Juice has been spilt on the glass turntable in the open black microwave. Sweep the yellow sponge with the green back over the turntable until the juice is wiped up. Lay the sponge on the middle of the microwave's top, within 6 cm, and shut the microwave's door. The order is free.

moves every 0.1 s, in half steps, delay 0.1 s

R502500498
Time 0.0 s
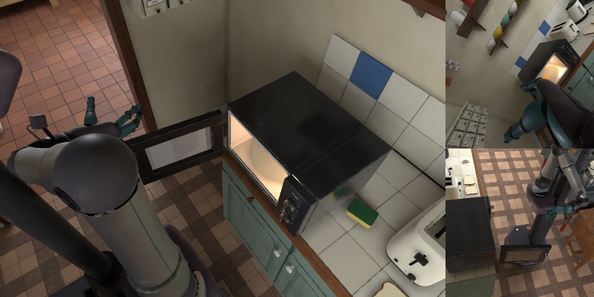C554 R433638387510508599597520489096t515488623i521606624m504606625r487607622l472604602e462582302

R514508503500500498500
R533520512498500496500
R560538524497500492500
R587554535495500487500
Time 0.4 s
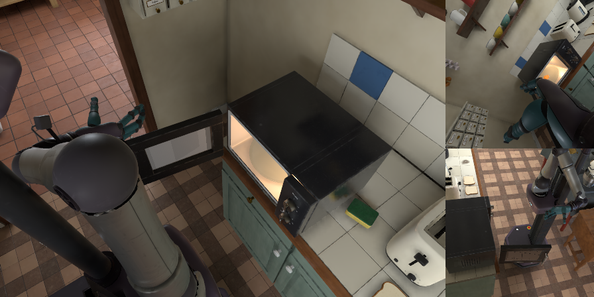C554 R436639389510508599598519489096t515488623i521606624m504606625r487607622l472604602e462582302

R604564539494500485500
R616568540494500483500
R621568539494500483500
R625568537492500485500
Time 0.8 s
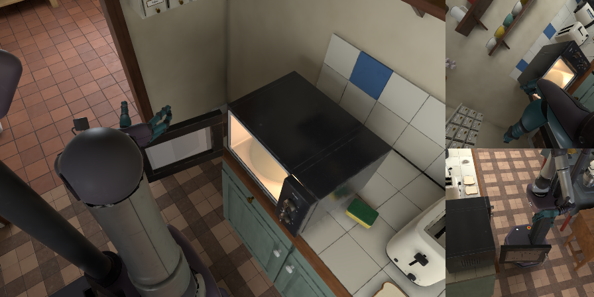C554 R452650396510510599599510489096t515488623i521606624m504606625r487607622l472604602e463583305

R627564534492498485500
R632560528492498485500
R634554522492496485500
R637550516491496487500
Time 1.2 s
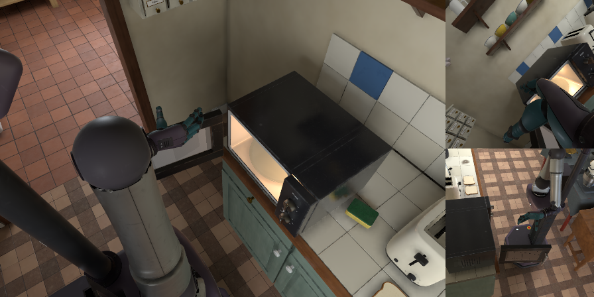C554 R473660402510513599599501490096t515488623i521606624m504606625r487607622l472604602e465584311

R638542510491494487500
R640538503489494487500
R643532495489494489500
R644526485489492489500e534506518
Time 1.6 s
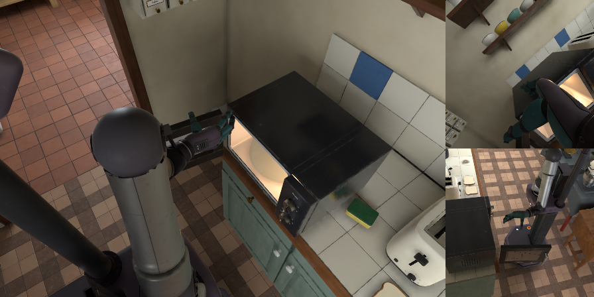C554 R495667404508517598599492493096t515488623i521606624m504606625r487607622l472604602e469585316

R645520477491492489500e539506512
R644516469491490489500e543502509
R641510461489490491500
R640506452489488491500
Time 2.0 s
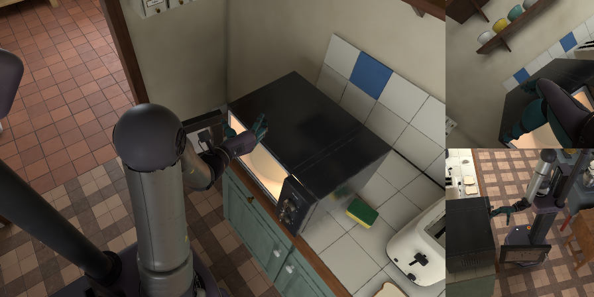C554 R519671401504522597599486499096t515488623i521606624m504606625r487607622l472604602e475586319

R635502442489488491500
R634500434489488491500
R628498427489488493500
R625496423489486493500
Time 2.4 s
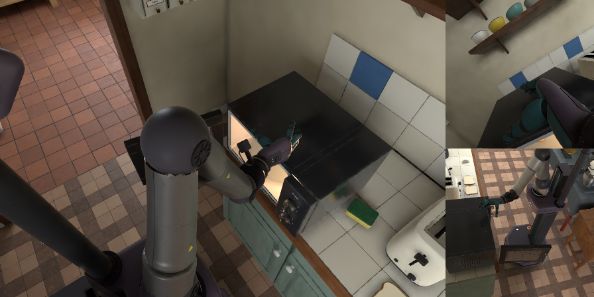C554 R541672393499528596598481506096t515488623i521606624m504606625r487607622l472604602e484587318

R621494418489486493500
R620494412489486493500e557512492
R618498408488486495500
R615502405488486495500
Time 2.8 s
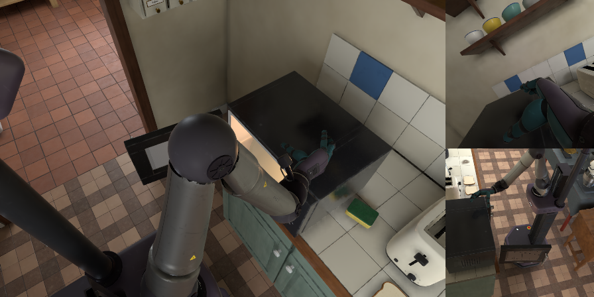C554 R561671380493534594596478515096t515488623i521606624m504606625r487607622l472604602e494588315

R613508405488486495500
R611514405488486495500
R608528409488486495500
R606542411488486495500e602562507
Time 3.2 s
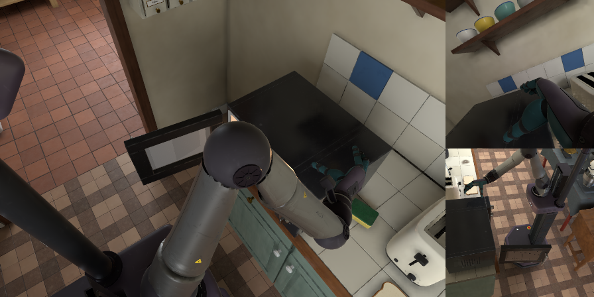C554 R580673365487540591594477524096t515488623i521606624m504606625r487607622l472604602e506592315

R601562420489486493500
R592582429489486493500
R582600444491488493500
R571614457490488495500
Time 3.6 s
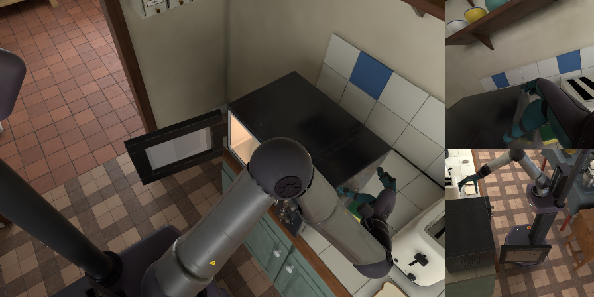C554 R596684352481547586591475534096t515488623i521606624m504606625r487607622l472604602e523603316

R561624472492490495500
R554630486493490493500
R551634495495492493500
R550634503495494493500e568624499
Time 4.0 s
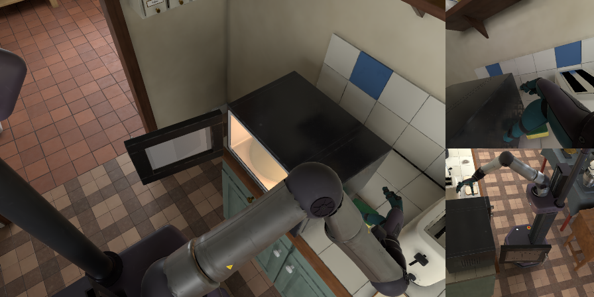C554 R607704348477551583588474541096t515488623i521606624m504606625r487607622l472604602e540621315

R549632511e556624502
R546628519496498496500
R535610526
R523586529
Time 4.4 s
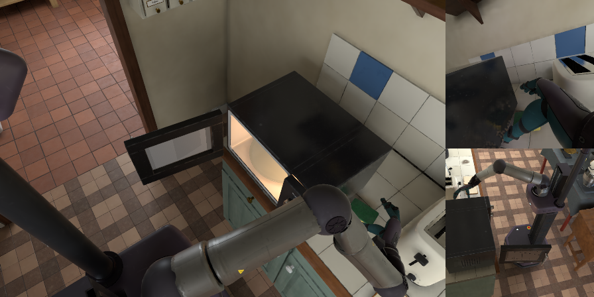C554 R615726350475553581586473544096t515488623i521606624m504606625r487607622l472604602e550641315

R512554523
hold
R499510506500502500500
hold
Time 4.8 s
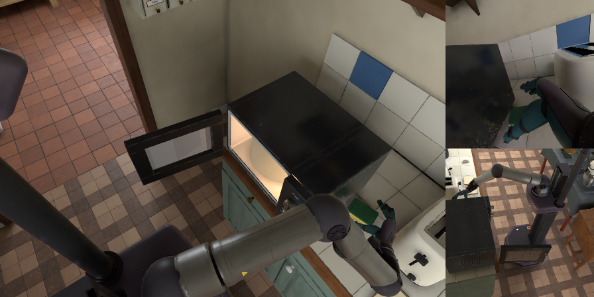C554 R617735354476554581586473544096t515488623i521606624m504606625r487607622l472604602e553651315

R498500500
hold
hold
hold
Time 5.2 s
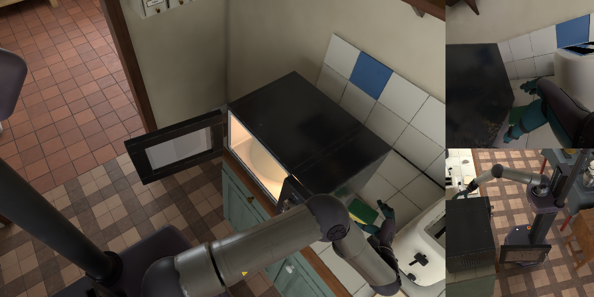C554 R617736354476554581586473543096t515488623i521606624m504606625r487607622l472604602e553652315

R498496498
hold
R496496498
hold
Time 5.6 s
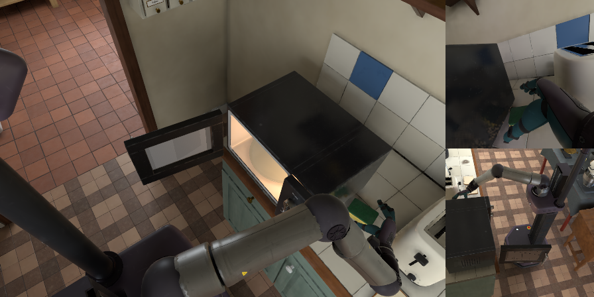C554 R617735354476554581586473543096t515488623i521606624m504606625r487607622l472604602e553651315

hold
hold
R507510511
R518522522500502500500
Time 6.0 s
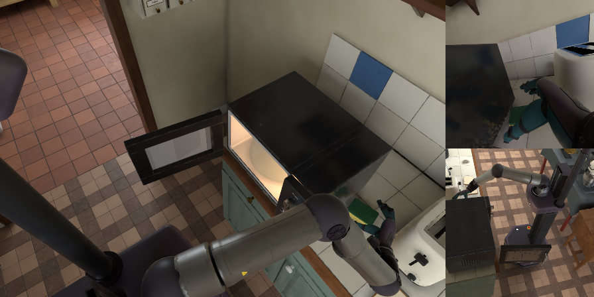C554 R617735354476554581586473543096t515488623i521606624m504606625r487607622l472604602e553651315

R526536537
R532546544
R526550541500502500500
R519552530
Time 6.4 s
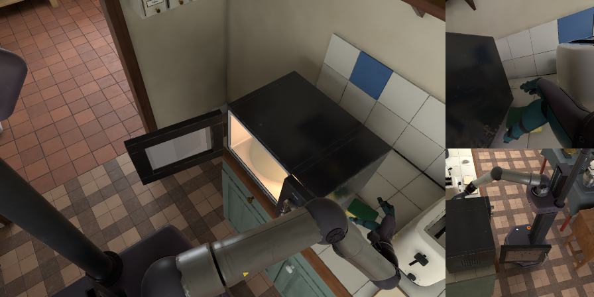C554 R622741360476554581586473543096t515488623i521606624m504606625r487607622l472604602e554657316

R508550519
R503546510500502498500
R497542506
R498536504
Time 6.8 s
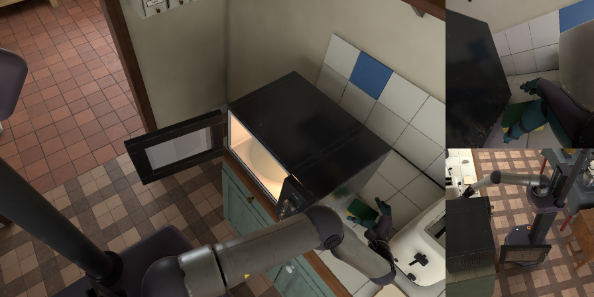C554 R624750363477554581586473542096t515488623i521606624m504606625r487607622l472604602e554666316

R496524502
hold
hold
hold
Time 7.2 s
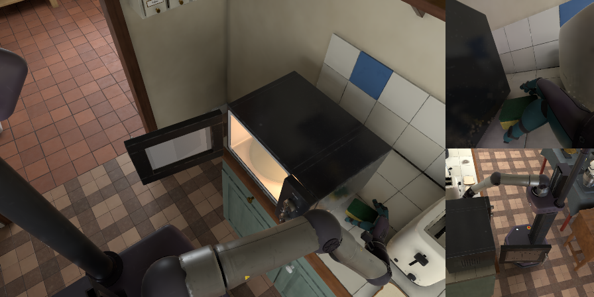C554 R623754363478554581586472542096t515488623i521606624m504606625r487607622l472604602e555671315

Rt501506501m500492500r500495500l500495503
Rt503514502i501498500m500484501r500486503l500487506
Rt503518502m500484501r500485502l500487506
Rt503519500i500496501m500485500r500487501l501490504
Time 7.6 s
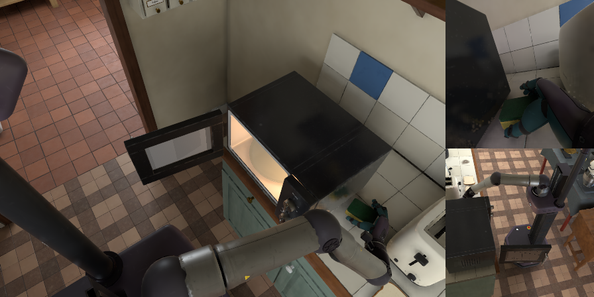C554 R623754364478554581586472542086t517498625i522604625m504595626r487597623l472595607e555671315

Ri499492501m500490499r500492499
Rr500494499l500498500
Ri500494501r500495499l500501500
Ri500494500r500495499l499502499
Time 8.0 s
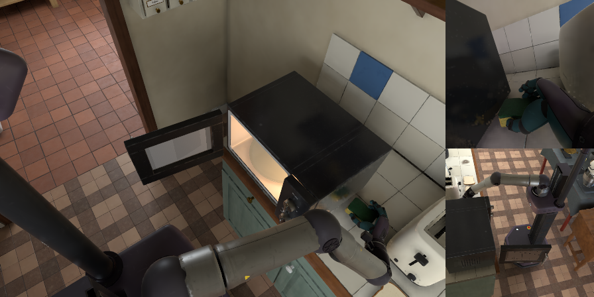C554 R623754364478554581586472542064t520511625i521596626m504584625r488586623l473588609e555670315

Ri500494500l499503499
Rm500498500
Ri500496500l499503499
hold
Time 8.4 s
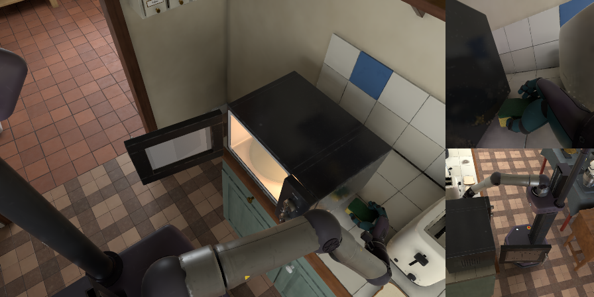C554 R623754364478554581586472542060t520511625i521589626m504583625r487584622l472589609e555671315

hold
hold
R501476494502502502500
R503450490
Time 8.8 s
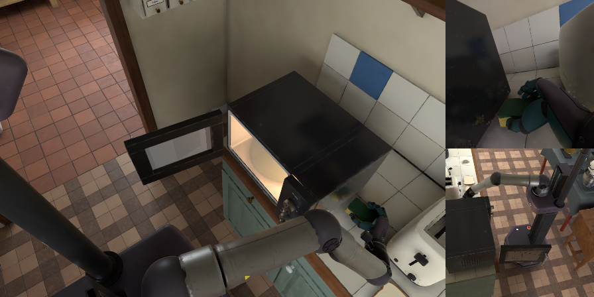C554 R623754364478554581586472542059t520511625i521587626m504583625r487584622l472590609e555671315

R495410487496502498500
R485384488491502493500
R475366487485504488500e466358537
R467360485485504486500e452354535
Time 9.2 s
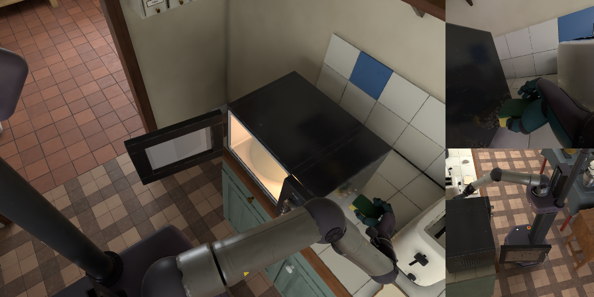C554 R623740362480556580587472541059t520511625i521587626m504583625r487584622l472590609e554659317

R466358476486506484500e445358528
R469358471490508485500
R470360465491512487500
R468360464493514487500
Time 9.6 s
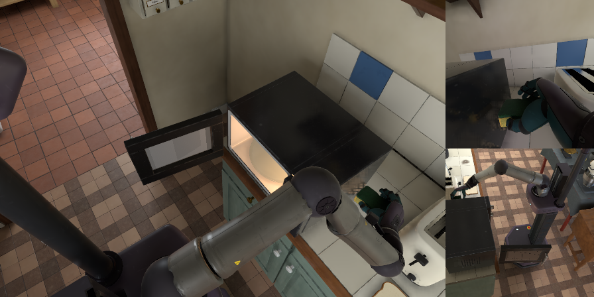C554 R618717358488563577586468540059t520511625i521587626m504583625r487584622l472590609e545635322

R463362468495516487500
R459362472497520486500
R448366478502524484500e396388495
R437372489504528484500
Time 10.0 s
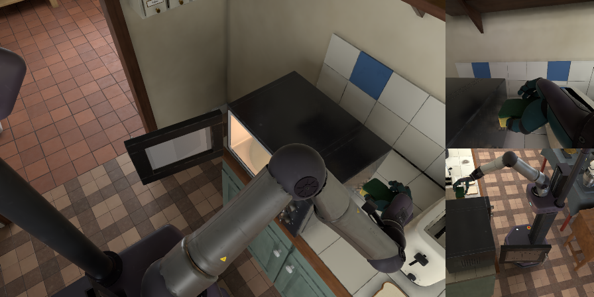C554 R613695353501566575587462532059t520511625i521587626m504583625r487584622l472590609e532614321

R416390511508532485500
R398412533511534487500
R384442554513532489500
R376468565513530491500e383450504
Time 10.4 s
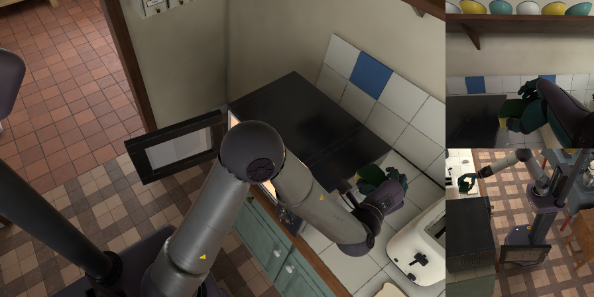C554 R601677355521561576587453514059t520511625i521587626m504583625r487584622l472590609e512597319

R374488571513528493500e394466513
R374498573513528495500
R372504573512526497500
R372506569512526499500
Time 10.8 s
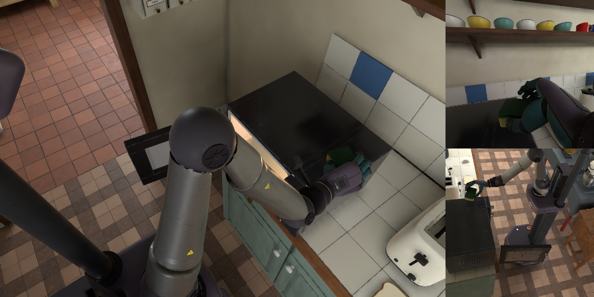C554 R581674367535554576586449496059t520511625i521587626m504583625r487584622l472590609e494590320

R370504565512524499500
R371500561512524501500
R368494554510522503500
R366488548508522505500
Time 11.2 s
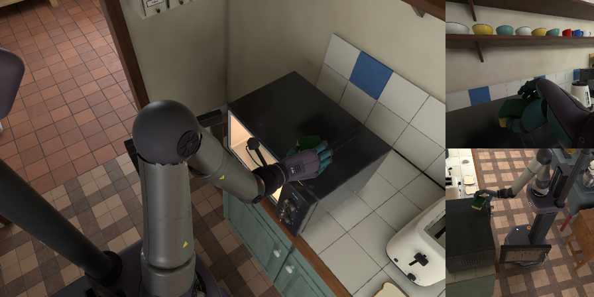C554 R560675379546549574585450481059t520511625i521587626m504583625r487584622l472590609e480588322

R365480540507520507500
R364470532505520509500
R365460524505516513500
R366452516504514515500
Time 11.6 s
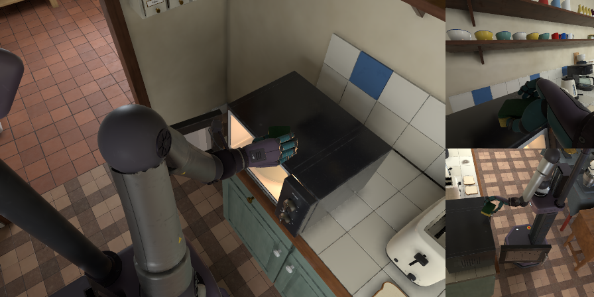C554 R538671386552549570583454470059t520511625i521587626m504583625r487584622l472590609e470586318

R372446509503512514500
R381444506503512514500
R401450504501510514500
R426460500501508512500
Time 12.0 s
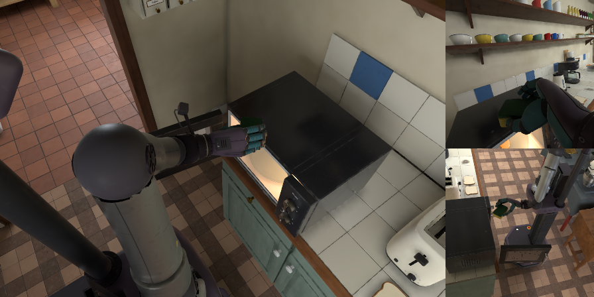C554 R517663387553552567584461464059t520511625i521587626m504583625r487584622l472590609e467583306

R458474498
hold
R496494498
hold
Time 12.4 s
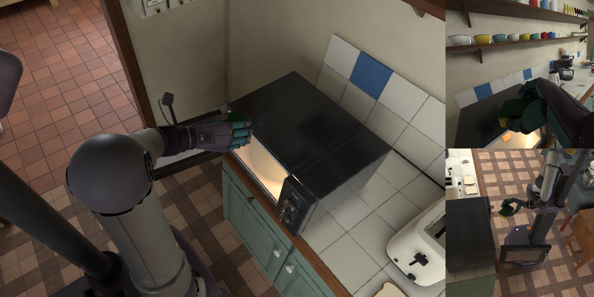C554 R510659387553554566585464461059t520511625i521587626m504583625r487584622l472590609e467582301

hold
hold
hold
hold
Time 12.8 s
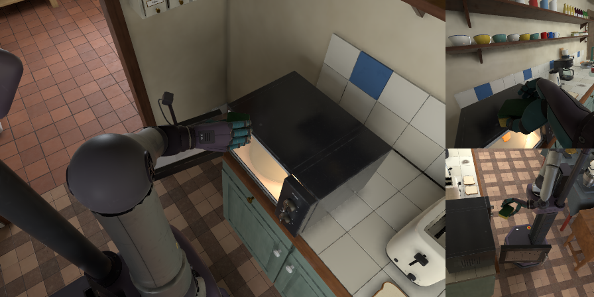C554 R510659388553554566585464461059t520511625i521587626m504583625r487584622l472590609e467581301

R504498496
hold
hold
hold
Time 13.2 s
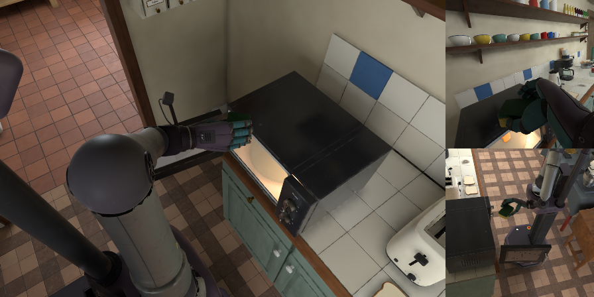C554 R510659387553554566585464461059t520511625i521587626m504583625r487584622l472590609e467581301

R500500498
hold
hold
R500504498
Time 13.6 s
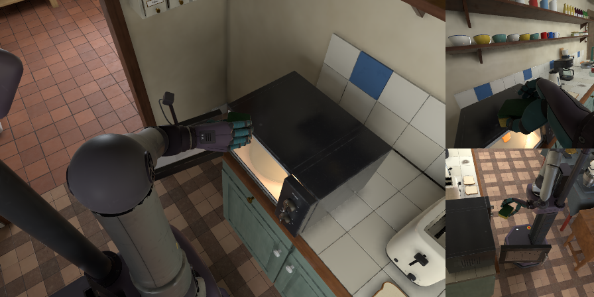C554 R510659388553554566585464461059t520511625i521587626m504583625r487584622l472590609e467581301

R500510498e494512499
R500520498e494524499
R500532496e496536498
R500540496e500544498
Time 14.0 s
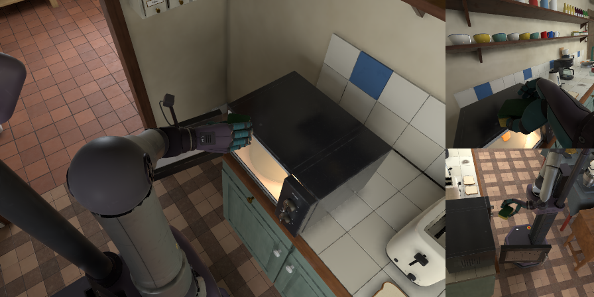C554 R510661388553554566585464461059t520511625i521587626m504583625r487584622l472590609e466583301

R500552496e500550502
R500560498e497556508
R500566498e497558512
R500562498e497558508
